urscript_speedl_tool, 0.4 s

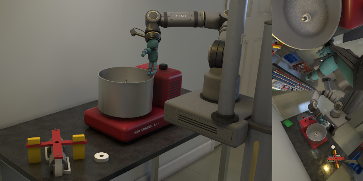R 57 417 1512, -28 26 -93, 39 91 14, 72, tips 12 -3 104, 20 81 105, 5 82 105. Base. Camera 731, 1 33 94, 100 -4 0

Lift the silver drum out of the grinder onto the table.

speedl(in_tool([-0.013, 0.031, -0.011, 0.07, 0.04, 0.01]), a=5)
rq_move(28)
set_thumb([0.000, 0.000, 0.000])
set_index([0.000, 0.000, 0.000])
set_middle([0.000, 0.000, 0.000])
set_base([0.000, 0.000, 0.000])
